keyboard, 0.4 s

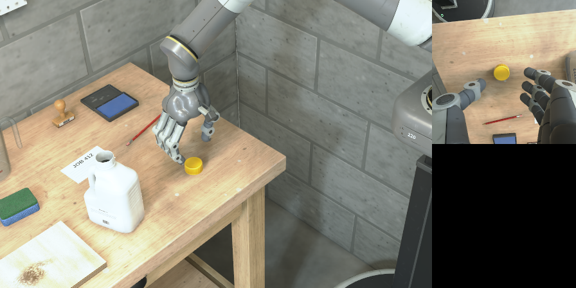R -117 1072 1240, -2 100 0, -81 -2 -59, 74, tips 0 -49 176, 30 48 178, 0 48 178, -30 48 178. Camera 1168, -3 66 75, 100 5 0

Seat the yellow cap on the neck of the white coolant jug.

> d2 f8 l1 index 0 -1 0 middle 0 -1 0 ring 0 -1 0
